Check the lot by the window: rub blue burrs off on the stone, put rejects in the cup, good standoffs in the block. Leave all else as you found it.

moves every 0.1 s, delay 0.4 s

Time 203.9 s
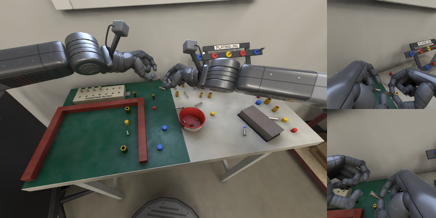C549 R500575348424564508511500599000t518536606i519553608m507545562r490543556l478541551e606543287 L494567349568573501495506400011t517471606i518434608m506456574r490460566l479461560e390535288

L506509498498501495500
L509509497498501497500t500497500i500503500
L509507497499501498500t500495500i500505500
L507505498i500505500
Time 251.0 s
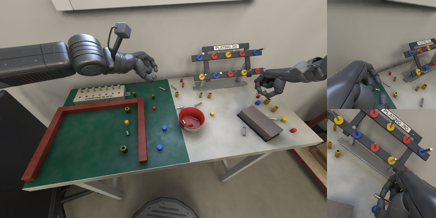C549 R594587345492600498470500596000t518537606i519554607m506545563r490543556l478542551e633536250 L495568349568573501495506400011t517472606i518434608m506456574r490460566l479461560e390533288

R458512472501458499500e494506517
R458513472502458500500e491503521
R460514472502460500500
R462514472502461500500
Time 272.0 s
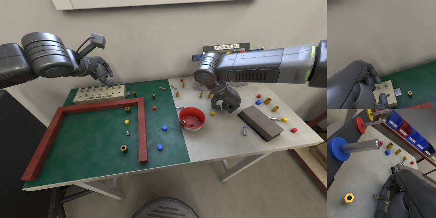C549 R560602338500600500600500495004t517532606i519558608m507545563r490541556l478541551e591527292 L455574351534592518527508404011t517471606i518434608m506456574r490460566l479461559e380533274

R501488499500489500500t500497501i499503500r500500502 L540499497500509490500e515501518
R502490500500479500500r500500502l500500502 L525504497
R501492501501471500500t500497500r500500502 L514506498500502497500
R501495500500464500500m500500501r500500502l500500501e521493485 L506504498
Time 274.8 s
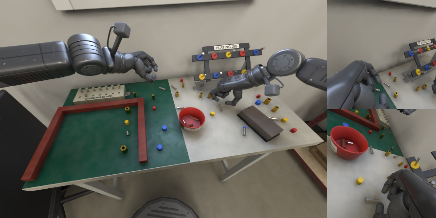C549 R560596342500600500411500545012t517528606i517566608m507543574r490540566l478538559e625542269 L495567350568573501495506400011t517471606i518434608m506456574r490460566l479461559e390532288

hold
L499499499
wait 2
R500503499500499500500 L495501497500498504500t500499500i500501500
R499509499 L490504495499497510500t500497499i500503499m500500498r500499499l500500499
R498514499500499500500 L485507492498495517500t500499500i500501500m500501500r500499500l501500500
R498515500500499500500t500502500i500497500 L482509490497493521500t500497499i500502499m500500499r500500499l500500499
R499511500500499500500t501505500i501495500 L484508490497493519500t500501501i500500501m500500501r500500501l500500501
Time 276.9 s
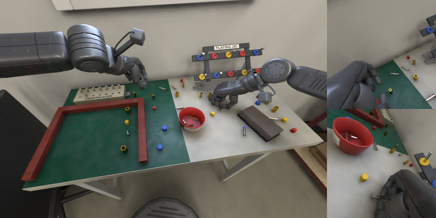C549 R559602342500600500410500544000t518535607i519555608m507543574r490540566l478538559e624545270 L485573345540592502506500400009t517470607i518436608m506457574r490460566l478461560e394525288

R501496498t500504499m500500497r500500497l500500498
R500491499i501495498m500500497r500500497l500500498e499492500
R500483499i501494498m500500497r500501497l500500498e499490500
R499474499
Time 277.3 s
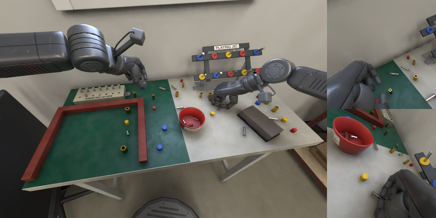C549 R559603342500600500410500544000t518536605i519554607m507543571r490540563l479539557e624545270 L485573345540592502506500400009t517470607i518436608m506457574r490460566l478461560e394525288

R499466499t500505498i501494497m500500497r500501498l500501498
R499456500
R499453499e496480500
R495453500498504501500m500501498r500501499l500501499
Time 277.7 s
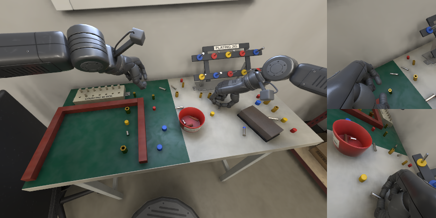C549 R559600342500600500410500544000t518536606i519554608m507543567r490540559l479539554e624543269 L485573345540592502506500400009t517470607i518436608m506457574r490460566l478461560e393525288

R488460501496510502500
R478471502494518504500
R469480504492525506500r499501499l500501499
R461488504491531508500e485479509
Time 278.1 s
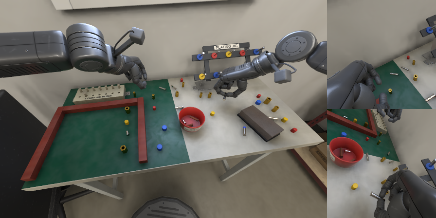C549 R559583342500600500410500544000t518536606i520553608m507543564r490541557l478540552e624537269 L485573345540592502506500400009t517470607i518436608m506457574r490460566l478461560e393525288

R456492505491535510500e483477509
R455495504492536512500e481473507
R455496504494536514500
R456495504495534515500
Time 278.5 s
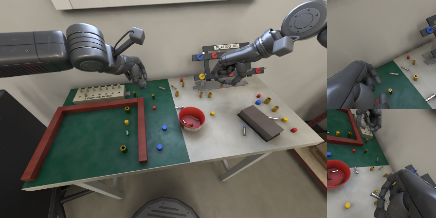C549 R551571343494600493422500563000t518536606i520553608m507544563r490542556l478542551e620529271 L485573345540592502506500400009t517470607i518436608m506457574r490460566l478461560e393525288

R455495503496532518500
R456495504497527522500
R456496504498522526500
R459501504499516527500e491515517
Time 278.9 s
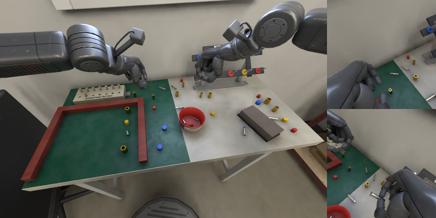C549 R532569345474596489461500592000t518536606i520553608m507544563r490543556l478542551e612519274 L485573345540592502506500400009t517470607i518436608m506457574r490460566l478461560e394525288

R464508503501511526500e499533521
R475514502501507520500
R486517501501504512500
R494517500501502506500
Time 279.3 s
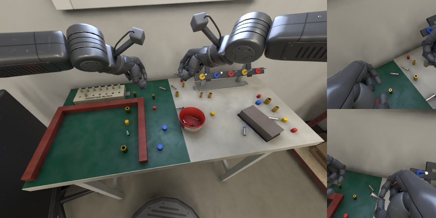C549 R513567347445584500499499600000t518536606i520553608m507544563r490543556l478542551e603512278 L485573345540592502506500400009t517470607i518436608m506457574r490460566l478461560e394525288

R498513499
R501507499
hold
hold
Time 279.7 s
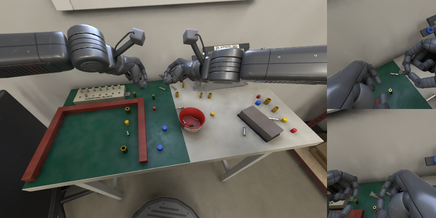C549 R501572348425566507510501599000t518536606i520553608m507544563r490543556l478542551e603525285 L485573345540592502506500400009t517470607i518436608m506457574r490460566l478461560e394525288

hold
hold
hold
L501499499
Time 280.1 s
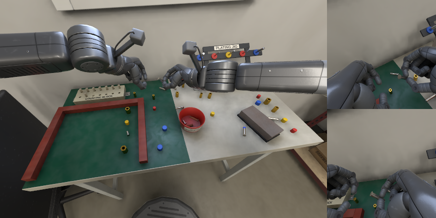C549 R500576349424564508511500599000t518536606i520553608m507544563r490543556l478542551e604531286 L485573345540592502506500400009t517470607i518436608m506457574r490460566l478461560e394525288

hold
R500499499
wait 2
L502495500501502495500t500502500i499499500
L504490502503503489500
L506486505505505482500t500501500i500499500
L509484507505506477500e484519491
L512488507504505477500e490516495
R501499499 L514494504502503483500e496513501
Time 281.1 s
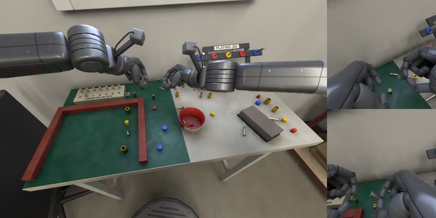C549 R500576349424564508511500599000t518536606i520553608m507544563r490543556l478542551e604531286 L485573346542591502505500400009t517471607i518436608m506457574r490460566l478461560e393525288

Ri501494495m500501500 L514501501501502490500e501509506
L511504500e503506505
L506503499
L503500498
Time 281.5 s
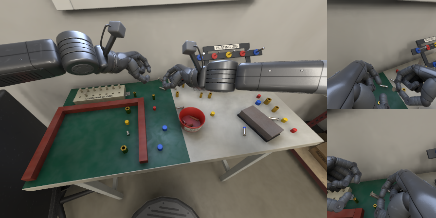C549 R500576349424564508511500599000t518536606i520553608m507544563r490543556l478542551e604531286 L490567348566575504499506400011t517472607i518435608m506457574r490460566l478461560e388532284

L501499498
hold
hold
L502503499
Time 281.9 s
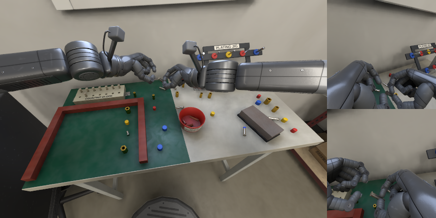C549 R500576348424564508511500599000t518536606i520553607m507545563r490543556l478542551e604531286 L494568349572569503497508400011t517471607i518435608m506457574r490460566l478461560e388534286

L505506499
L509509498500501499500
L510509498t500497500i500503500
L509509498t500495500i500505500
